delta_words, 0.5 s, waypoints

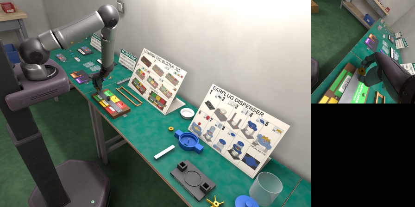R -348 821 1186, 0 100 -1, -71 0 70, 20, tips 16 29 124, 23 64 126, 6 64 125, -10 43 56, -22 42 51. Base. Camera 1683, 3 62 79, 100 -5 0

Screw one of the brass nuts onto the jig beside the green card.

R down 1 near 1 tipaway 0 close 15t501518494i498488496m501492497r500499500l500500500 B500500500
